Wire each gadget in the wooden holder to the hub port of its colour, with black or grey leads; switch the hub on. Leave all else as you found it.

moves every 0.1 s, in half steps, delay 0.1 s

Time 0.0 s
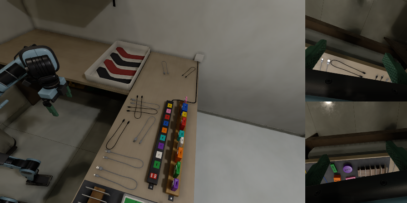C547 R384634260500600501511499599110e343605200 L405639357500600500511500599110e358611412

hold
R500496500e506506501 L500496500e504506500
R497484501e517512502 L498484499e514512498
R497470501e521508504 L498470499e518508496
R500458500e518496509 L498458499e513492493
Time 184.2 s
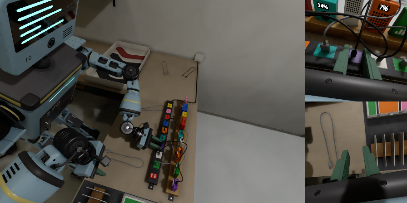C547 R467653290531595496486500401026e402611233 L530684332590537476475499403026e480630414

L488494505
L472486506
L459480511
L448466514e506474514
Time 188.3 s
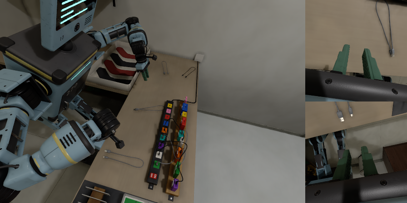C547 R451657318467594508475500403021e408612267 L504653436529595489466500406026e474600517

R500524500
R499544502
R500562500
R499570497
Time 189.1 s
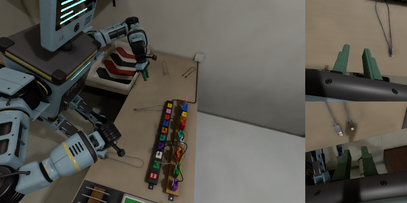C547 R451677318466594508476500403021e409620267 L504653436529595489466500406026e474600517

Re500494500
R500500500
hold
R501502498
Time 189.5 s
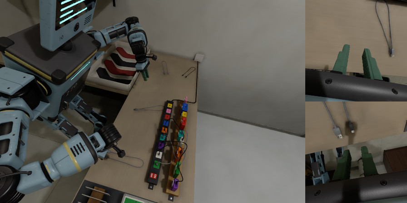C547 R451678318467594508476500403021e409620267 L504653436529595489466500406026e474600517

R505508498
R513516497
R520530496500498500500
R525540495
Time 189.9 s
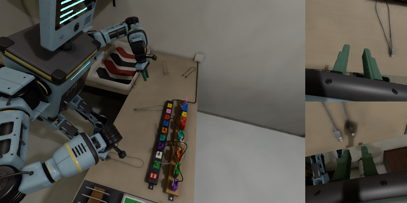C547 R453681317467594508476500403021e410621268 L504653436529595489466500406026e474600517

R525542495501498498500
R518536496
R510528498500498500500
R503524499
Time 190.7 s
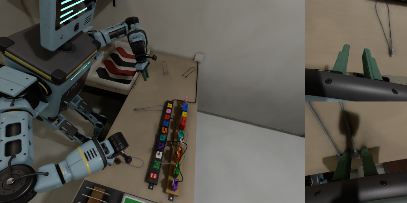C547 R458692316466594508478500402021e414626270 L504653436529595489466500406026e474600517

R500502500500498500500
R500502500500498500479
hold
hold
hold
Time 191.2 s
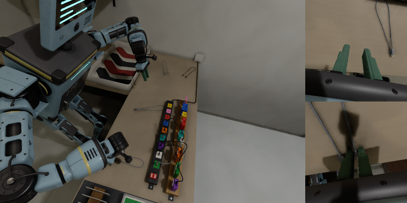C547 R458692317466594507479500402009e414626270 L504653436529595489466500406026e474600517

R498500499
R498494499
R500484500
R506464505499502497500e504480500
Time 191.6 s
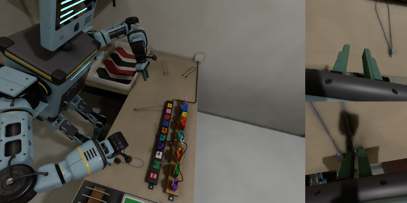C547 R458691317467594507479500402009e414625270 L504653436529595489466500406026e474600517

R516448513499504497500
R530436524499510497500
R544428533498516495500
R551422541496518494500
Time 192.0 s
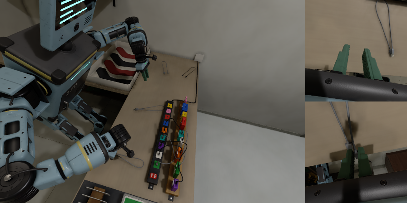C547 R464677321470595509472500404009e418620272 L504653436529595489466500406026e474600517

R554420545496520494500e546462525
R556420544496520494500e547456530
R556418544497520492500 L500500500500500500511
R552420548497518492500 L499502497498500499500
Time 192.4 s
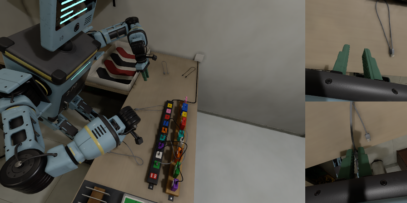C547 R476659331477597510458500409009e428611278 L504653436530595489466500406035e474600517

R547426553497518492500 L496506494497502496500
R540428563496520494500 L494508486497502492500
R528432573496520494500e542458546 L491514478496504489500
R525434580495520493500e540450554 L489518472493504487500
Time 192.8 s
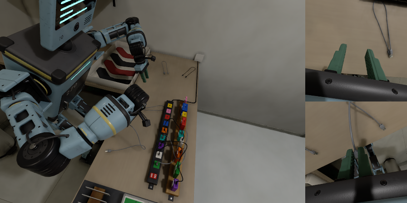C547 R485643345483598511445500416009e438603288 L502655433534593487464500407037e475601516

R522436581494518495500e537452556 L489518472491504487500
R520434581496518496500e536452563 L488518470491504487500
R520436580496518494500 L488518470492506485500
R520440580496518494500 L488520471494506486500
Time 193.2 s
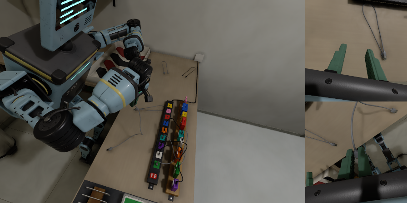C547 R489629363488599509434499425009e446592302 L500659426543588480461498408037e477604514

R520434580495520493500 L488516470494504486500
R520436577495518493500 L488518470492504485500
R519438570496516494500e513454576 L489520468492506485500
R514444552497512496500e504458563 L489524459490506484500
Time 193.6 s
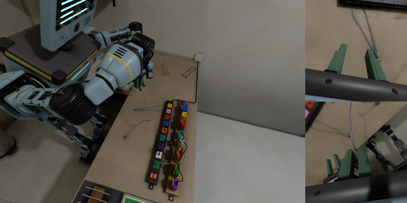C547 R493615380494600507424500435009e450583319 L497663420552581474457498410037e481607509

R508450533499508497500 L494526450489506481500
R504460513 L494528450490506479500
R501470503 L492524453492506480500
R500476500500500500500 L488520461490506484500
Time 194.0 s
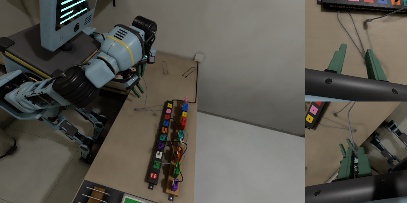C547 R494606384495600506422500438009e450578326 L496669409561571466453498412037e486615499

R500478500 L488520467491506487500
R500480500 L485518472493504487500
R500480500 L484516474494504486500
R500480500 L481516475492504485500
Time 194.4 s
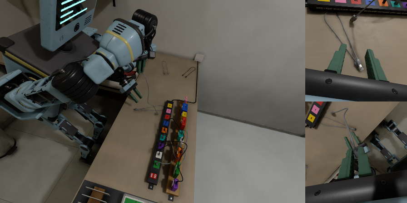C547 R494601384495600506422500438009e449576328 L493673402567562460450498414037e488622492

R500482500 L480514477492504485500e507526468
R500486500 L481512479493504487500
R500492500 L480510481495504488500
R500506500 L485510481495504488500
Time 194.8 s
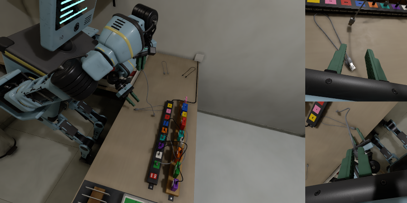C547 R494598384495600506422500438009e449574329 L489676398572553455447499415037e489628485

R500518500 L488510480494504490500
R500524500 L489512481496504491500
R500526500e499506488 L491510482496504491500
R501522498 L494506486496502494500
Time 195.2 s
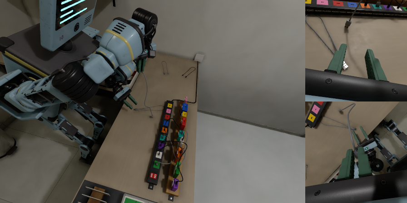C547 R494602384495600506422500438009e449576327 L486678393574545450444500417037e490633480

R500514500 L495506493498502495500
hold
L500500500500500500500
hold
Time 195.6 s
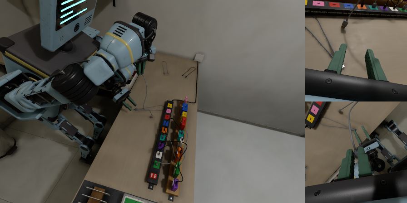C547 R494604384495600506422500438009e449577326 L486679392575543450444500417037e489634479

hold
L516504495507498499500
L534508490515498496500
L557512484523498494500
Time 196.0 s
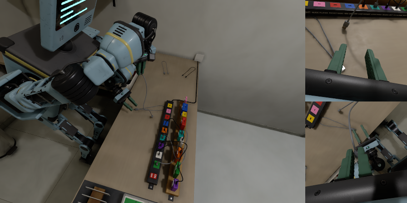C547 R494604384495600506422500438009e449577326 L489680391576545453445505417037e490633477

L572516480530496493500
L578516479533496492500e507468459
L575516480533496492500e507468459
L565514481525496495500e504480466
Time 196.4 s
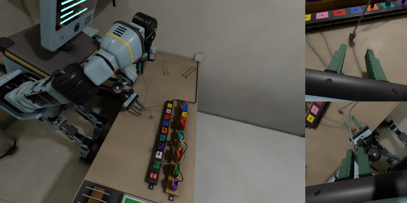C547 R494604384495600506422500438009e449577326 L506683387580550467448528419037e492626470

L551512483513498497500e501492476
L539512484505500498500
R500500500 L531510487
L521506488
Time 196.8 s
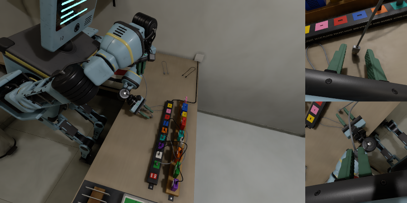C547 R494604384495600506422500438009e449577326 L516686383581551471449534421037e492625466

L513504493
hold
hold
L500500500500500500463
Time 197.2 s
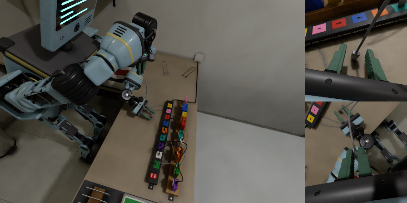C547 R494604384495600506422500438009e450577326 L517686382581551470449534421037e492626465

hold
hold
hold
hold
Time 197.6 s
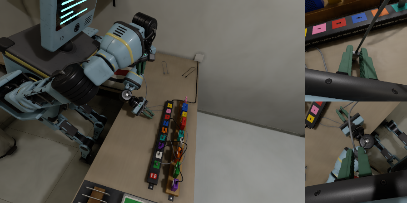C547 R494604384495600506422500438009e450577326 L517686382581551470449534421014e492626465

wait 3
R506508501497498496500 L503490508500498500500
R515518501494496490500 L505478516497496501500
R526532502488492483500 L511460528495496502500
R537544503483488476500 L513448540492494503500
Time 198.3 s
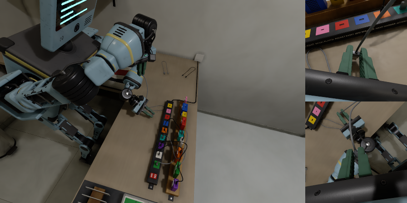C547 R496607384500600503423502436009e450578327 L518683385581551471450533420014e492623469

R545552505481484470500 L519444552491492504500
R549556505479482467500 L521450560491490504500
R555560503476482463500e505506507 L527462572489488504500
R561566504473480460500e506508510 L530474582487486504500
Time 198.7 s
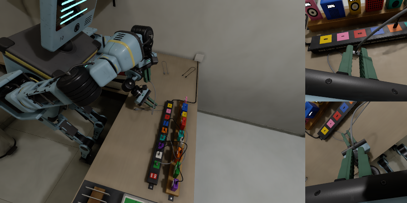C547 R507619385524597489433508427009e452580329 L522672397581551473455526415014e490617485

R563566507474478458500e509512513 L532482588487486504500
R563566507474478458500 L534486589487486504500
R563564507472478457500 L534484589486486506500
R563566509472478457500 L530484582486488506500
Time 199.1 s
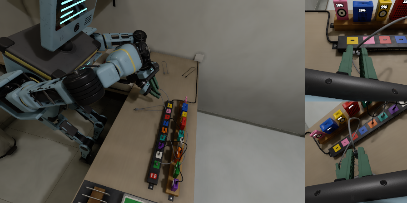C547 R521633387555581477449511415009e454584332 L529667416582552476464515408014e483615505

R562568511472478457500 L524484568488488505500e467490557
R560572510474478458500 L520484555489488504500e473488540
R558572509476480459500 L515486541491490504500e478496531
R554566509477482461500 L511488532492492503500e481496529
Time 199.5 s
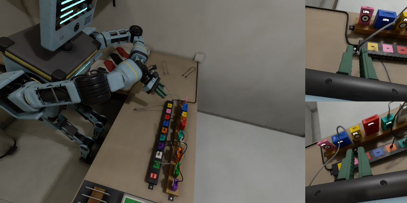C547 R534649389580554475466506406009e458593340 L534664430582553478472505404014e477613516

R538550508481486470500 L509490522495494502500
R524532505489490481500 L506492514495494502500
R513512502496496491500e505522503 L502494505
hold
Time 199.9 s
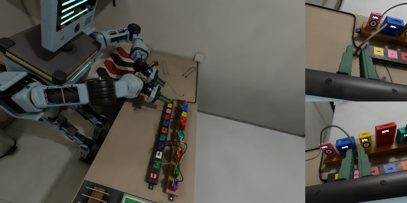C547 R541658391591535478476500403009e460601344 L535662435582553480476500403014e475613518

hold
hold
hold
hold
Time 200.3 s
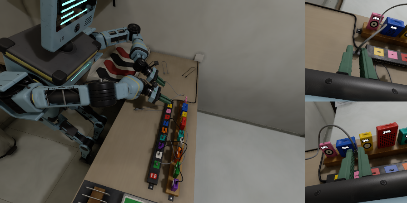C547 R542659391591534478476500403009e460602344 L535662435582553480476500403014e475613518

R512502490503500499500
R527504482507500499500
R546508471514500498500
R558508464519502498500
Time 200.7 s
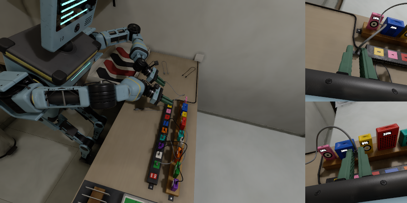C547 R547659387591535479476506403009e461604341 L535662435582553480476500403014e475613518

R563510460521500499500
R559510463519500498500
R549510473513500497500
R535510484507500499500
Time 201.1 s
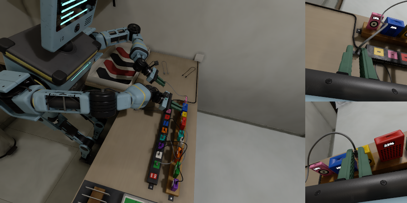C547 R560661380592536483475519405009e461611338 L535662435582553480476500403014e475613518

R521510493
R513506497
R507508499
R508510497
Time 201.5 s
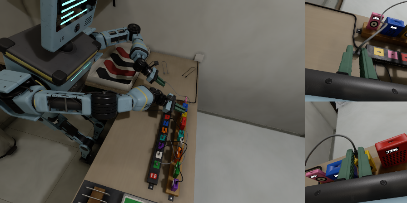C547 R564663378592537484475520405009e461613339 L535662435582553480476500403014e475613518

R507510499
R505510498e500502509
R507512499502500505500 L502502501
R511512496503500508500
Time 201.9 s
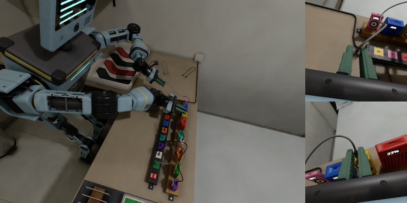C547 R565663378592537484475520405009e461613340 L535661435582553480476500403014e475612518

R511512496503500508500
R511512496502500510500
R513512497
R508512497
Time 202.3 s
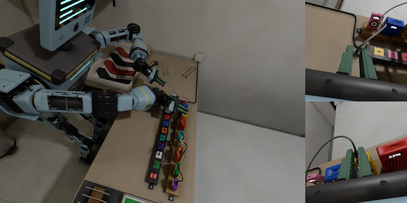C547 R567664377590541484474520405010e461614342 L535662435582553480476500403014e475613518

R495510497500500496500
R487510496499502488500
R484510492499502488500
R486510488501502489500
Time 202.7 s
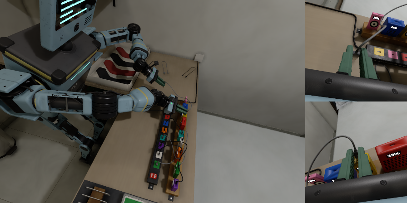C547 R565664377593534484476522405009e461615339 L535662435582553480476500403014e475613518

R492508485505502494500
R494508486507500499500
R496508487505500503500
R496510489
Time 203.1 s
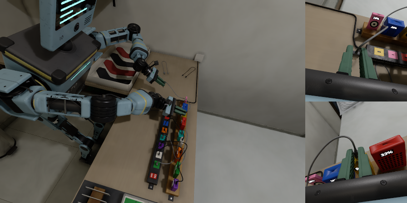C547 R564664375594530485477527406009e461615335 L535662435582553480476500403014e475613518

R497510492491502504500
R497510496479502507500
R499512502472502511500
R501516507474502512500e503516526
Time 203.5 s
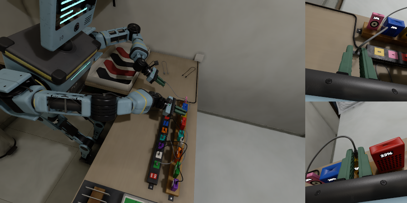C547 R564664375593531481476514404009e461614339 L535662435582553480476500403014e475613518

R502518510480502508500e501524521
R502522510485500508500e502524519
R501526507490500511500e500520513
R500530504496500516500e502518510
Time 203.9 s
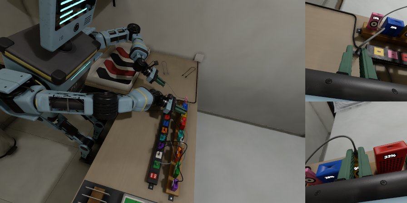C547 R565665378592531477475502403009e461618343 L535662435582553480476500403014e475613518

R500534500502500519500
R500538500504500520500
R501534498503500517500
R499532497502500510500
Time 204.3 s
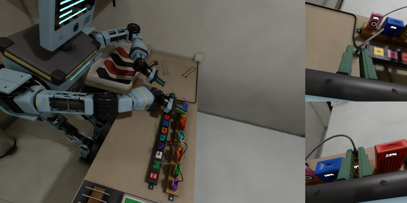C547 R565666378590538477475500403010e461618343 L535662435582553480476500403014e475613518

R498532499499500497500
R498532499496500487500
R498530499494500481500
R497524501495500479500
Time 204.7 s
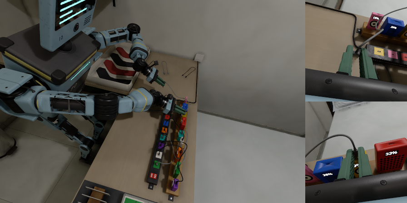C547 R564667378594525476475500403009e461622344 L535662435582553480476500403014e475613518

R498524499498500490500
hold
hold
R500518500
R500514500501500503517
